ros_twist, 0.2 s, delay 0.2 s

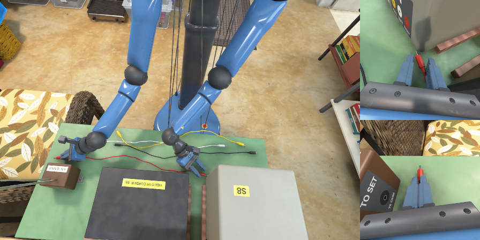R 543 -605 19, 18 -80 -57, -98 -22 0, 5. L 584 19 20, 50 65 -58, 79 -61 0, 28. Base. Camera 768 -112 872, -46 3 -89, -3 100 5

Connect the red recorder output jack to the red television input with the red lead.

right_twist: {linear: {x: 0.000, y: 0.000, z: 0.000}, angular: {x: 0.00, y: 0.00, z: 0.00}}
right_gripper: {position: 0.000}
left_twist: {linear: {x: -0.003, y: 0.002, z: -0.003}, angular: {x: 0.00, y: 0.01, z: 0.06}}
left_gripper: {position: 0.028}
cmd_vel: {linear: {x: 0.000, y: 0.000}, angular: {z: 0.00}}
